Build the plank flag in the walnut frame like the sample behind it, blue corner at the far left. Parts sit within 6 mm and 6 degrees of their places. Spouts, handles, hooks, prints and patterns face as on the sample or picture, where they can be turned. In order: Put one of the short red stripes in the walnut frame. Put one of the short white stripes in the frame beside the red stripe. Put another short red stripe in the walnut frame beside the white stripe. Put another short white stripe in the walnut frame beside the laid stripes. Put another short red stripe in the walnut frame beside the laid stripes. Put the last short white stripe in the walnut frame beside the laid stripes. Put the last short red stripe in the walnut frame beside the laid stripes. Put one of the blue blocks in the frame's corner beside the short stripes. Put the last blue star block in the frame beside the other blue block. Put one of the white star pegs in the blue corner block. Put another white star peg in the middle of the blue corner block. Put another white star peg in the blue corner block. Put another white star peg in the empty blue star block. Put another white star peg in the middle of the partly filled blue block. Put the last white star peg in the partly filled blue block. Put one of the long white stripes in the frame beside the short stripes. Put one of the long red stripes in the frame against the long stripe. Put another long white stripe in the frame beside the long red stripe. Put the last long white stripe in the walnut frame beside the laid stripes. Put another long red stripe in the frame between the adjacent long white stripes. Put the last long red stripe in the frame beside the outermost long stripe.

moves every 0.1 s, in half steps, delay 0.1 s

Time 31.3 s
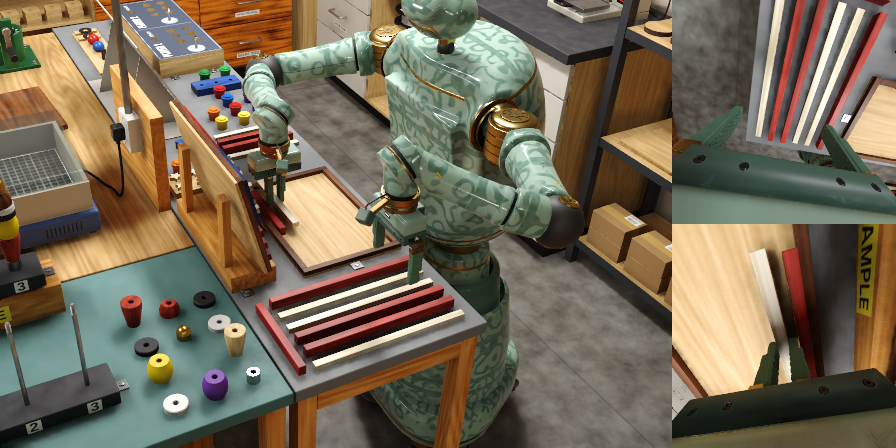C535 R472768658500600500411500454015e464721729 L533737563500600500455500589110e601705553

R497510508
R499504507
R500502504
hold
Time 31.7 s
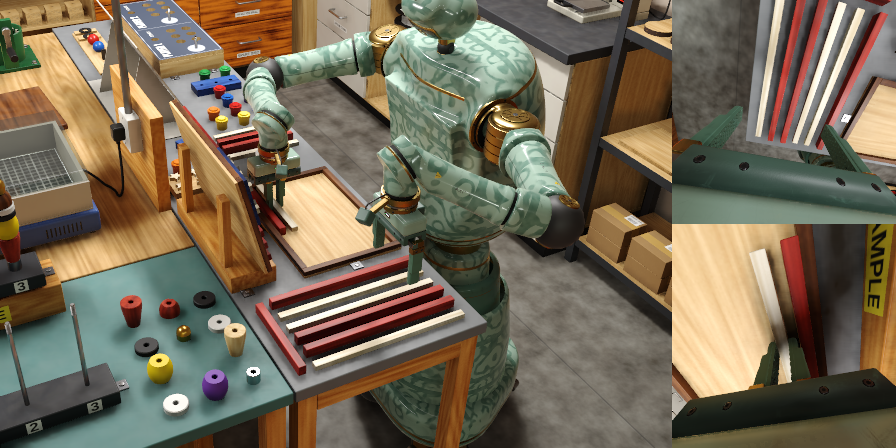C535 R472771659500600500411500454015e464723730 L533737563500600500455500589110e601705553

hold
R500500500
hold
hold
R501500502
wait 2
R501500502500502500510
R501500502499502498505
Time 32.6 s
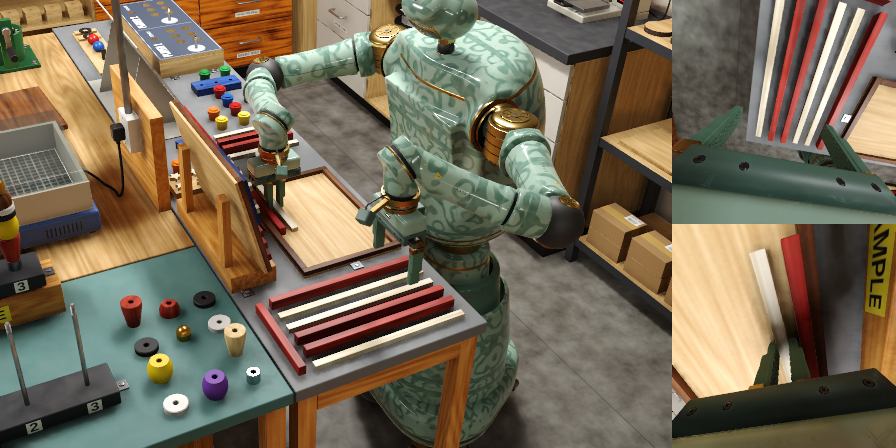C535 R472772659500600500411500453015e464724730 L533737563500600500455500589110e601705553

hold
R500498500
R500494500
R500484500
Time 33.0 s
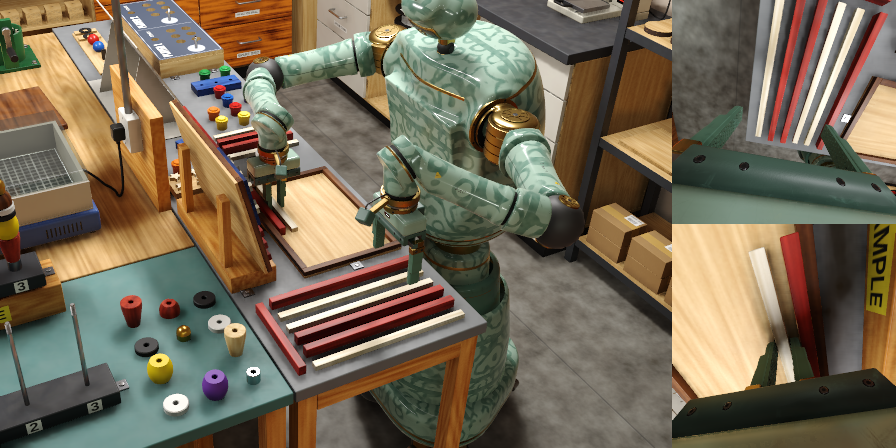C535 R472772659501600500411501454020e464724730 L533737563500600500455500589110e601705553

R501474502
R501464502
R500460504501496502505
R499462512501492502500
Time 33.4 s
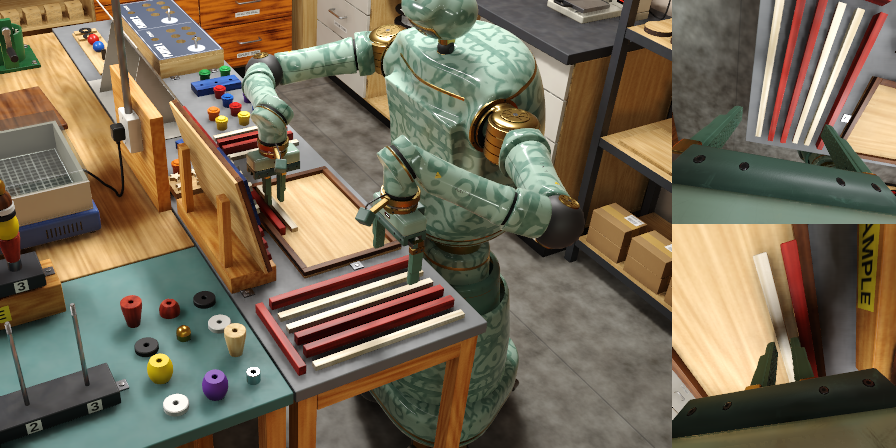C535 R472767659501600500411501454020e463720730 L533737563500600500455500589110e601705553

R494472529500484500500
R488484550500472500500
R485496565500464500500e502518564
R485502570500462500500
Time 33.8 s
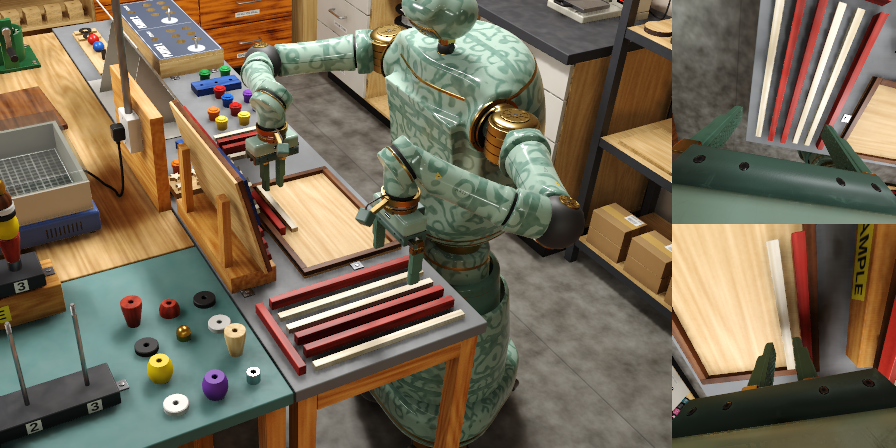C535 R470761665500600500418500443025e462716736 L533737563500600500455500589110e601705553

R485502571500460500500
R484502572500460500500
R483502570500462500500
R485502570503462501500
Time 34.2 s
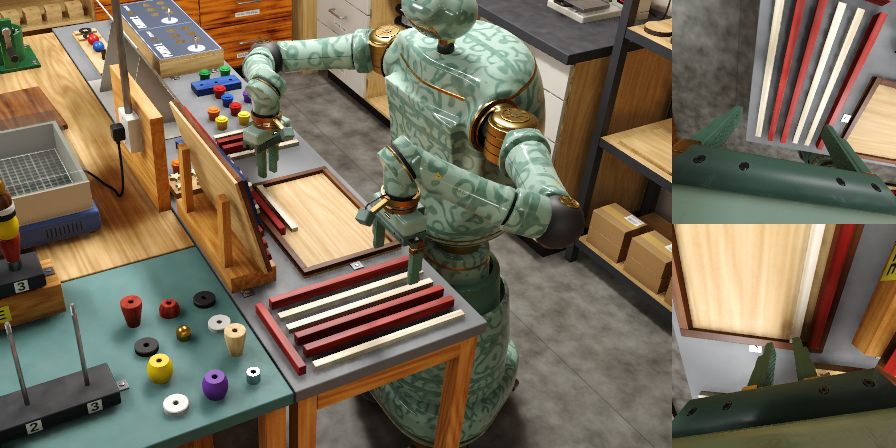C535 R467761680500600499438500422025e464720751 L533737563500600500455500589110e601705552

R485502570503460501500
R485502570500460500500
R485502571500460500500
R485502571500460500500
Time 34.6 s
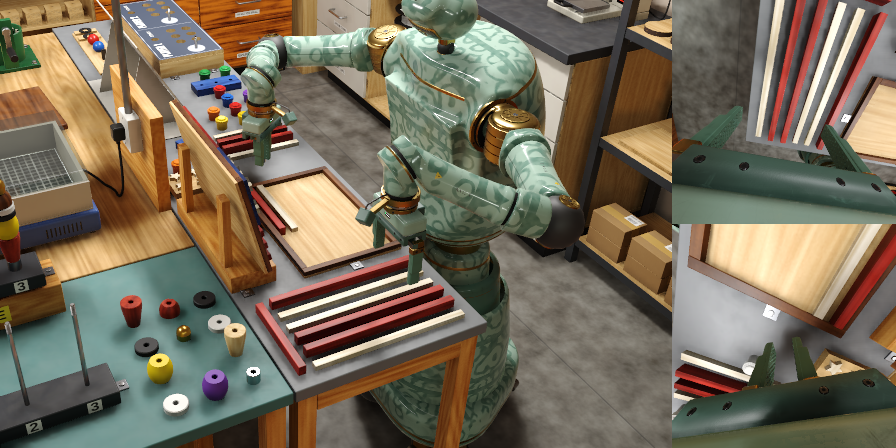C535 R463762695500600500463500407025e468722765 L533737563500600500455500589110e601705552

R485502570502460499500e532510558
R483502570503462501500
R485504570501462502500
R485502570500460500500
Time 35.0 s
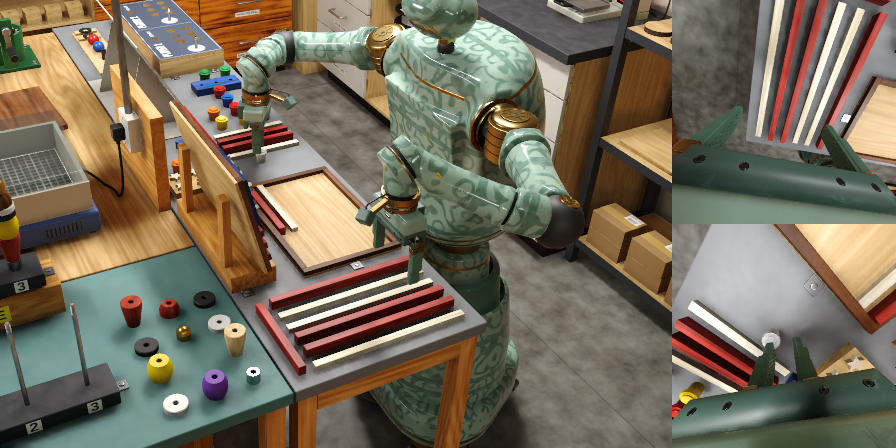C535 R460762710500600500491500400025e475724778 L533737563500600500455500589110e601705553

R485502570500460500500
R485502570500460500500
R485502570501460502500
R485502571501460502500
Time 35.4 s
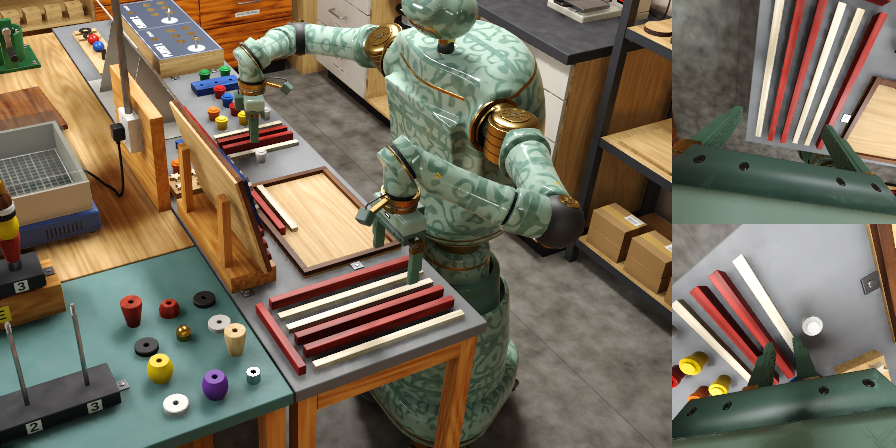C535 R456763725500600500521500402025e484722790 L533737563500600500455500589110e601705553

R487506560500466500500
R490512540500478500500
R495514522502488499500
R499510512502492499500
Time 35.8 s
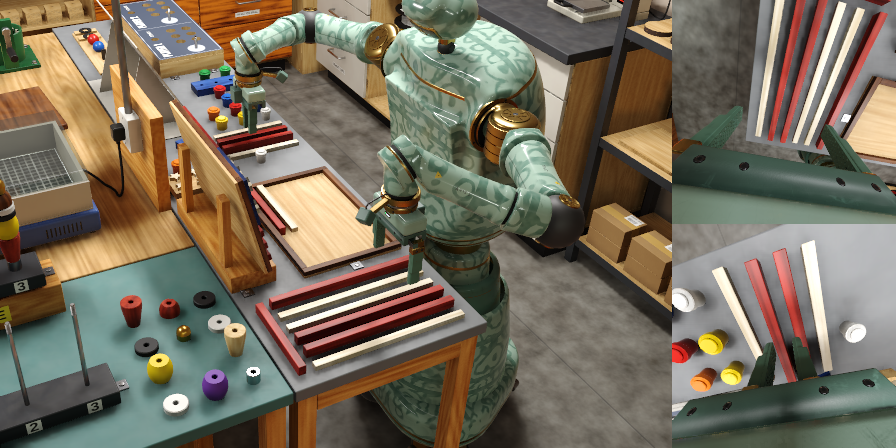C535 R453764737500600500543500410025e491717798 L533737563500600500455500589110e601705553

R501504506
hold
hold
R500500500
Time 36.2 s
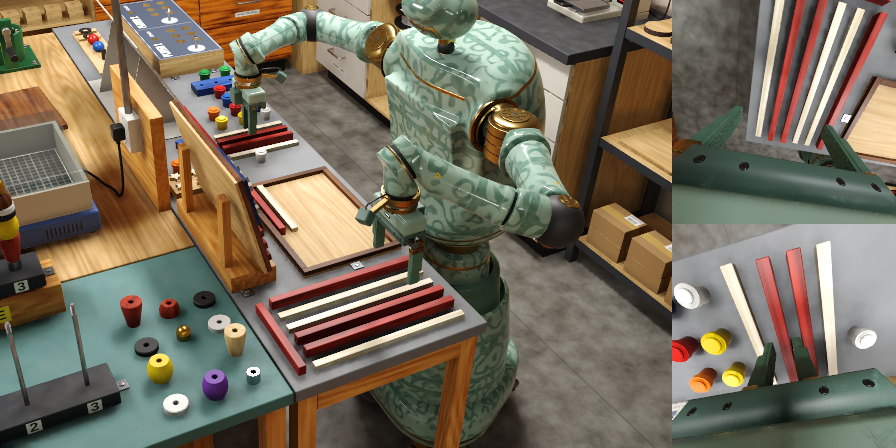C535 R453766739500600501547500411025e492716799 L533737563500600500455500589110e601705553

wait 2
R500508500
R499516498
R499518498
R500518500
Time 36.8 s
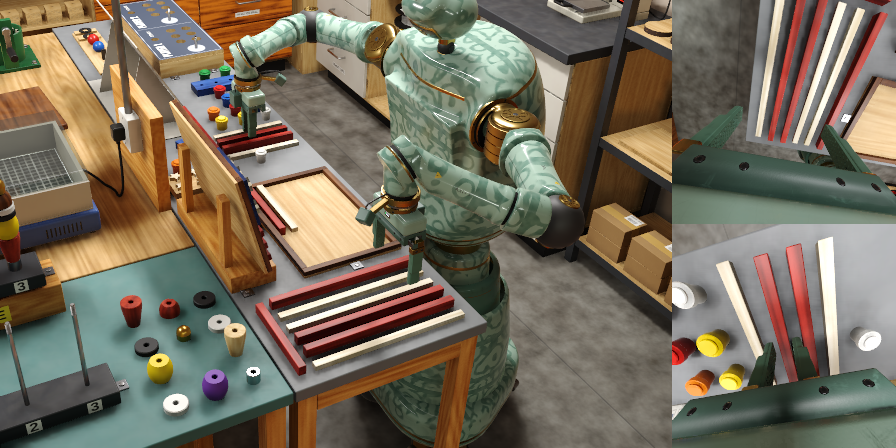C535 R452768739500600501547500412025e492717799 L533737563500600500455500589110e601705553

hold
R500504500
hold
R502500499500500500475
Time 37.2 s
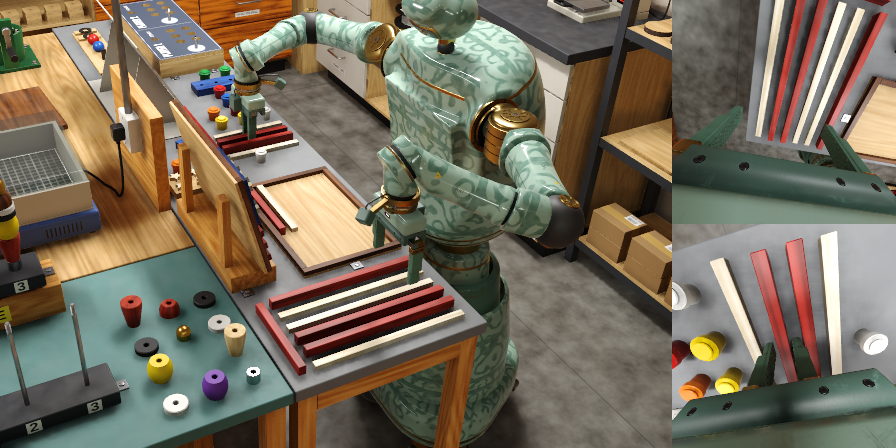C535 R452770739500600501547500411025e492718799 L533737563500600500455500589110e601705553

hold
hold
hold
R501496502
R501488502
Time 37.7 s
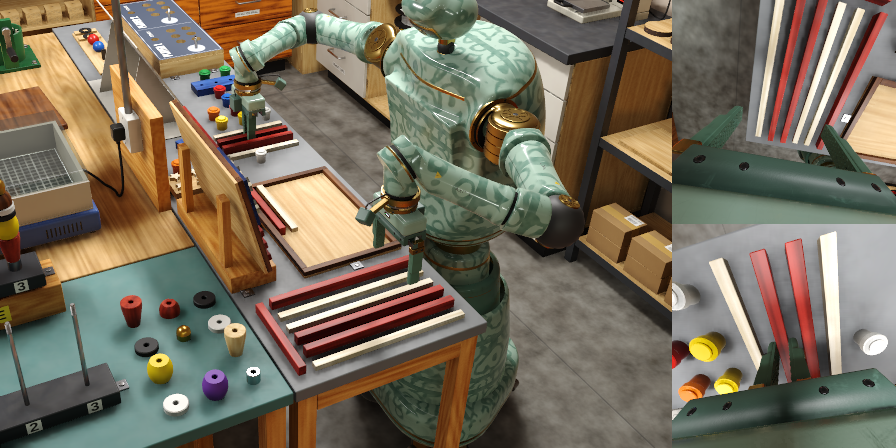C535 R452770739500600501547500411015e492718799 L533737563500600500455500589110e601705553

R500478500
R500470500
R501464497
R503460496501502502500
